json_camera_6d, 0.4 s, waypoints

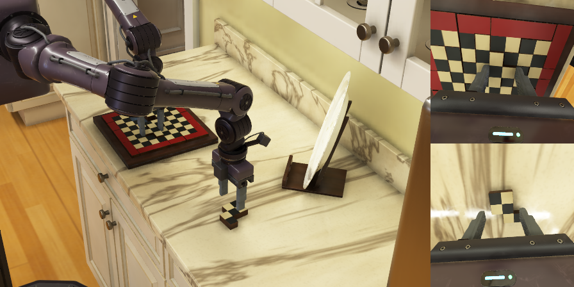R 41 133 1679, 0 83 56, 56 46 -69, 61. L -184 -43 1963, 0 83 55, -88 26 -40, 46. Base. Camera 1096, 0 -83 -55
{"right": {"position": [0.041, 0.133, 1.679], "rotation": [0.825, -0.313, 0.470, 0.565, 0.459, -0.686], "gripper": 0.061}, "left": {"position": [-0.184, -0.043, 1.963], "rotation": [0.479, 0.488, -0.730, -0.878, 0.264, -0.400], "gripper": 0.046}, "base": [0.000, 0.000, 0.000]}

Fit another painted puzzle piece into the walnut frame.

{"right": {"position": [0.040, 0.152, 1.691], "rotation": [0.825, -0.314, 0.470, 0.565, 0.460, -0.685], "gripper": 0.061}, "left": {"position": [-0.184, -0.042, 1.963], "rotation": [0.479, 0.488, -0.730, -0.878, 0.264, -0.399], "gripper": 0.036}, "base": [0.000, 0.000, 0.000]}
